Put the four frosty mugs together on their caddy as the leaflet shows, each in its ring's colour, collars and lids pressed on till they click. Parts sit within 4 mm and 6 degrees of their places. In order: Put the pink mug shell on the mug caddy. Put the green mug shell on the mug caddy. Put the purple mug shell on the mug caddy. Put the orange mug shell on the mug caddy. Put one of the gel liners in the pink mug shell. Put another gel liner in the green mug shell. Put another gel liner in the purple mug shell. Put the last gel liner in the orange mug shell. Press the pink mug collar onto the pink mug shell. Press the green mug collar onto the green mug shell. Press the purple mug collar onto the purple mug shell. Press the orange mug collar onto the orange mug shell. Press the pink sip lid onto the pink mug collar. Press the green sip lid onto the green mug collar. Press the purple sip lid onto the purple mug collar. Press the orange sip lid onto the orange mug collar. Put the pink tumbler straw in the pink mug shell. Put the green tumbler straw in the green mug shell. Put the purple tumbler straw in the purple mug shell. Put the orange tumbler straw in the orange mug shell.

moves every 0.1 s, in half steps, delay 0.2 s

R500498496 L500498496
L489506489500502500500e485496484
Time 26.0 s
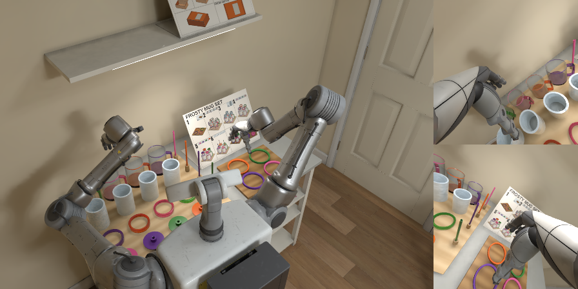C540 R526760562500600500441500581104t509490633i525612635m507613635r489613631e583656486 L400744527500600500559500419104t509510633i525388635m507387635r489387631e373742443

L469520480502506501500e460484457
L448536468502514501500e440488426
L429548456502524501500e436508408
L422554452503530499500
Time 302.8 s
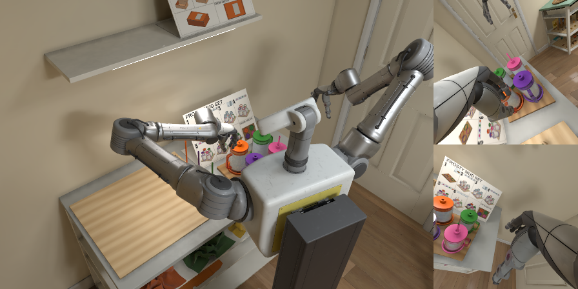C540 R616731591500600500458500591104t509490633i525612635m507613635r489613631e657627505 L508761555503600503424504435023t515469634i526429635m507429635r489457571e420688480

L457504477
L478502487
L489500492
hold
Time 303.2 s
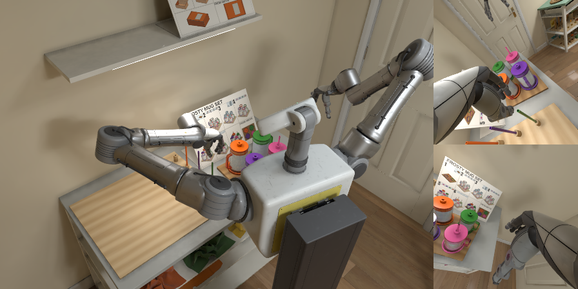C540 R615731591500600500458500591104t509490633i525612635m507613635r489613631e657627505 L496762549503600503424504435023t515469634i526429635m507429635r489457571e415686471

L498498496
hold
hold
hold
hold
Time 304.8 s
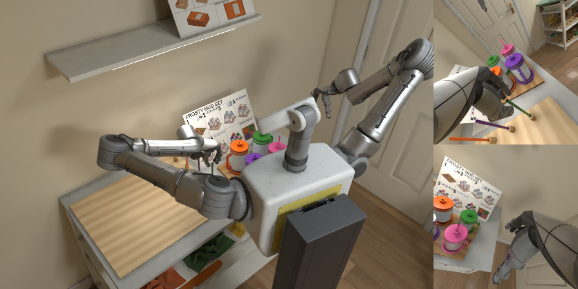C540 R616731591500600500458500591104t509490633i525612635m507613635r489613631e657627505 L495777549503600502424504435023t515469634i526429635m507429635r489457571e415698473

Le502504504
hold
Lt500499500m500501500
Lt501496500i500504500m500505500
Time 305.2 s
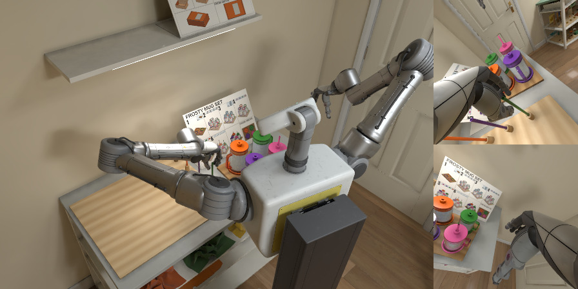C540 R616731591500600500458500591104t509490633i525612635m507613635r489613631e657627505 L495780549503600502424504435023t515469634i526429635m507429635r489457571e415699474

hold
Lt501496500m500505500
Lt500497500i500504500m500505500
Lt500497500m500505500
Lt500497500i500504500m500505500
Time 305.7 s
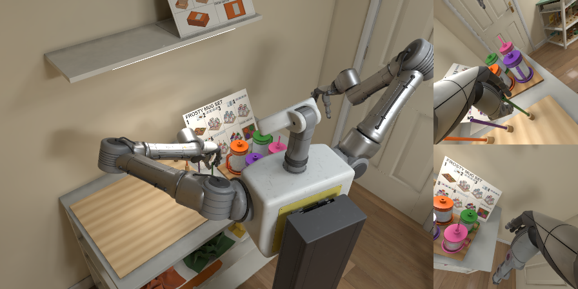C540 R616731591500600500458500591104t509490633i525612635m507613635r489613631e657627505 L495779548503600502424504435015t516465634i526433635m507434635r489457571e415699473

Lt500497500i500504500m500505500
Lt500497500i500504500m500505500
Lt500497500i500504500m500505500
Lt500497500i500504500
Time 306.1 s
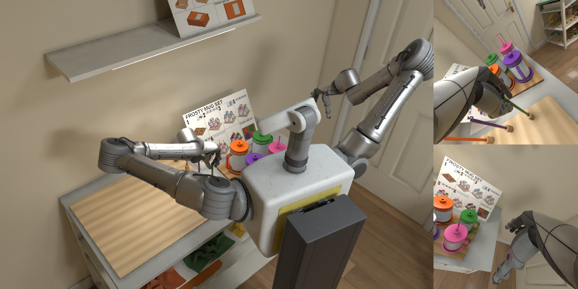C540 R616731591500600500458500591104t509490633i525612635m507613635r489613631e657627505 L495779548503600502424504435007t517462634i526437635m507440635r489457571e415699473

Lt501497500i500504500
Lt500501500
Lt500497499i499501499m500502499r500500499
Lt500497499r500500497
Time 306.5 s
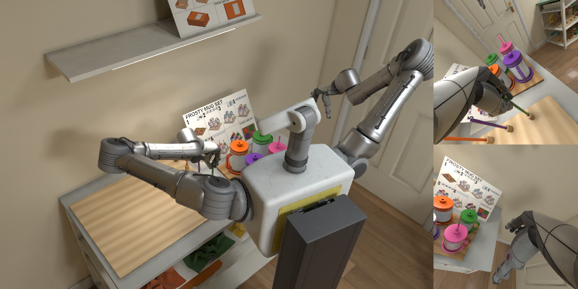C540 R616731591500600500458500591104t509490633i525612635m507613635r489613631e657627505 L495779548503600502424504435000t517459634i526442636m507445635r489457571e415699473

Lt501495499m500502499
Li500502500r500500497
L500496497r500499498
L500478497t500498499r500499498
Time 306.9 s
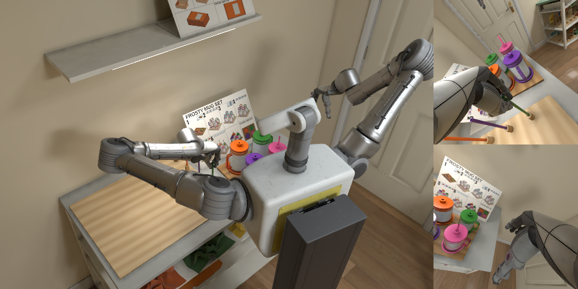C540 R616731591500600500458500591104t509490633i525612635m507613635r489613631e657627505 L495780549503600502424504435000t517458634i526441635m507446635r489457569e415699473

L500456497i499503499
L501442498
L501440498
L505434506
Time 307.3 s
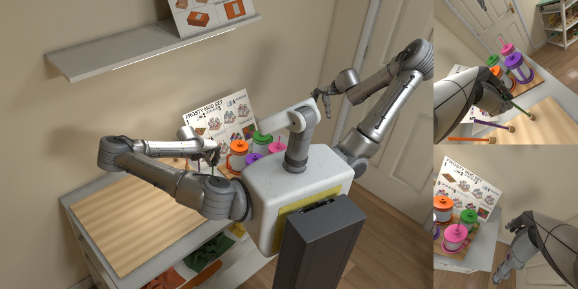C540 R616731591500600500458500591104t509490633i525612635m507613635r489613631e657627505 L495775549503600503424504435000t517458634i526442636m507447635r489456567e415696473

L513430516
L527428538
L540430558
L551432570
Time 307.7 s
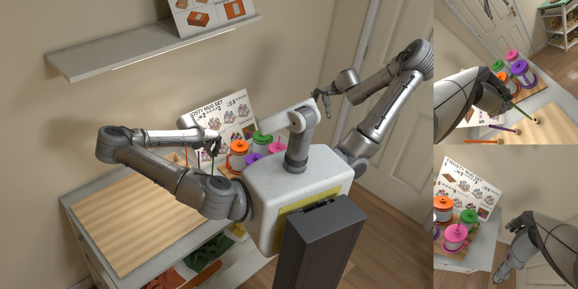C540 R616731591500600500458500591104t509490633i525612635m507613635r489613631e657627505 L497760551503600503424504435000t517459634i526442636m507447635r489456567e418683476

L554436572
L553436574
L552436573e564472562
L552438573e568474560
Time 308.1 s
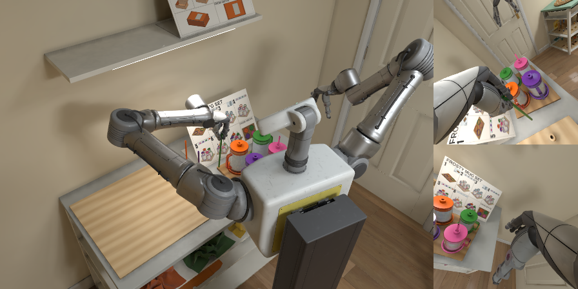C540 R616731591500600500458500591104t509490633i525612635m507613635r489613631e657627505 L508746567503600502424503435000t517459634i526442636m507447635r489456567e429676489

L555442575
L557454579502500501500
L558468585
L558482587t500497500m500500501
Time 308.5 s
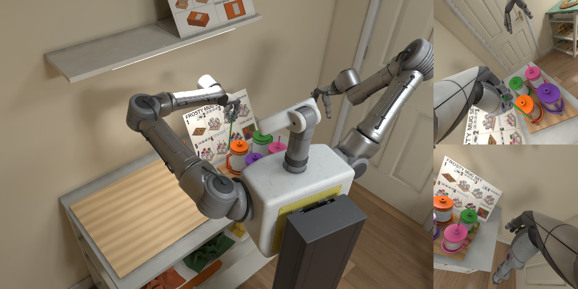C540 R616731591500600500458500591104t509490633i525612635m507613635r489613631e657627505 L519734583503600502424503435000t517459634i526442636m507447635r489456567e444672502

L561494587e601526561
L558504585e609530557
L554506579e614534550
L540506558e595532539
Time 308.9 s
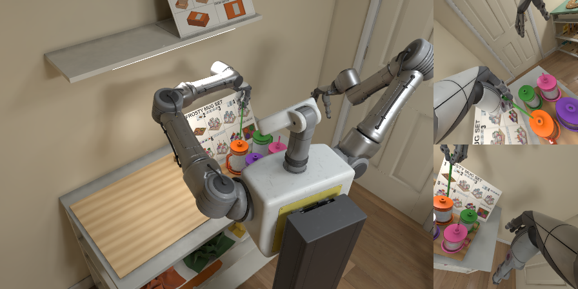C540 R616731591500600500458500591104t509490633i525612635m507613635r489613631e657627505 L533731602503600501423503436000t517459634i526442636m507447636r489456567e466677515

L525506537e569526524
L511504520e544516514
L503500507
L500498500
